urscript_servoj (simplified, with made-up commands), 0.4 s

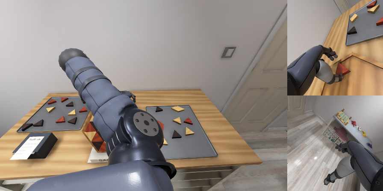R joints 97 38 -56 89 -114 103 -139, 597 -216 422, 0 0 -100, 100 0 0, 96, tips 15 -12 123, 21 106 124, 4 106 125, -13 107 122, -28 104 102. L joints 59 129 -129 85 43 38 49, 72 716 55, 21 8 -98, -91 -34 -22, 55, tips 16 -12 125, 24 -82 126, 6 -81 125, -10 -41 62, -22 -40 56. Torso joints 719. Base. Head 80 37. Camera 65 86 605, 14 78 -61, 98 -18 0
right: servoj([1.6866, 0.6668, -0.9694, 1.5516, -1.9949, 1.7957, -2.4314])
right: rq_move(0)
right: set_thumb([0.015, -0.012, 0.123])
right: set_index([0.021, 0.106, 0.124])
right: set_middle([0.004, 0.106, 0.125])
right: set_ring([-0.013, 0.107, 0.122])
right: set_little([-0.028, 0.104, 0.102])
left: servoj([1.0324, 2.2466, -2.2510, 1.4791, 0.7452, 0.6699, 0.8554])
left: rq_move(110)
left: set_thumb([0.016, -0.012, 0.125])
left: set_index([0.024, -0.082, 0.126])
left: set_middle([0.006, -0.081, 0.125])
left: set_ring([-0.010, -0.041, 0.062])
left: set_little([-0.022, -0.040, 0.056])
set_torso([0.719])
set_base([0.000, 0.000, 0.0000])
set_head([1.3913, 0.6498])

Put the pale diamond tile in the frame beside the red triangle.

right: servoj([1.6873, 0.6659, -0.9695, 1.5515, -1.9949, 1.7964, -2.4306])
left: servoj([0.9040, 2.2539, -1.9582, 1.7237, 0.8258, 0.3238, 0.8940])
left: rq_move(73)
left: set_thumb([0.016, -0.005, 0.124])
left: set_index([0.023, -0.088, 0.126])
left: set_middle([0.007, -0.089, 0.125])
left: set_ring([-0.010, -0.041, 0.065])
left: set_little([-0.021, -0.039, 0.059])
set_base([0.000, 0.000, -0.0002])
set_head([1.3902, 0.6492])
